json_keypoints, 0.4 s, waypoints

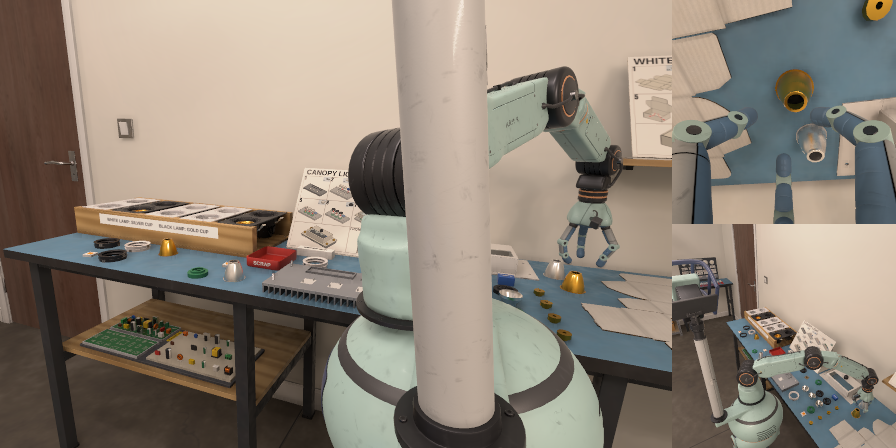R -409 -594 885, -5 -5 -100, 79 -61 -1, 61, tips 0 -39 147, 33 19 147, -34 19 147. Base. Camera -84 445 1150, 32 -92 -22, -94 -33 3
{"arm": {"points": [-403.1, -587.1, 1004.6, -441.2, -568.7, 885.1, -376.8, -618.5, 884.7], "thumb": [0.0, -38.7, 146.8], "index": [33.3, 19.1, 146.5], "middle": [-34.0, 19.2, 147.0]}, "base": [0.0, 0.0, 0.000]}

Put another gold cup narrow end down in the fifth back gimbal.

{"arm": {"points": [-400.5, -584.1, 1002.5, -437.9, -564.3, 883.0, -373.0, -614.2, 882.5], "thumb": [0.0, -38.6, 146.8], "index": [33.8, 19.7, 147.3], "middle": [-34.2, 19.2, 147.0]}}
